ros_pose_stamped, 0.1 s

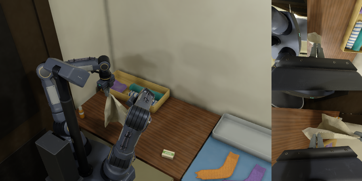R 336 -56 241, 1 58 -82, -12 81 57, 4. L 339 102 310, -1 3 -100, 100 0 -1, 3. Base. Camera -607 -828 1376, 62 47 -63, 57 -82 -5
right_pose: {position: {x: 0.3358, y: -0.0563, z: 0.2406}, orientation: {x: -0.054, y: 0.951, z: 0.303, w: 0.020}}
right_gripper: {position: 0.0043}
left_pose: {position: {x: 0.3385, y: 0.1021, z: 0.3099}, orientation: {x: -0.707, y: -0.707, z: -0.009, w: 0.013}}
left_gripper: {position: 0.0029}
base: {forward: 0.0000, left: 0.0000, turn_left: 0.000}

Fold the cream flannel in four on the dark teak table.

right_pose: {position: {x: 0.3406, y: -0.0530, z: 0.2248}, orientation: {x: -0.086, y: 0.939, z: 0.330, w: 0.034}}
right_gripper: {position: 0.0040}
left_pose: {position: {x: 0.3442, y: 0.0868, z: 0.3235}, orientation: {x: -0.707, y: -0.706, z: -0.023, w: 0.022}}
left_gripper: {position: 0.0000}
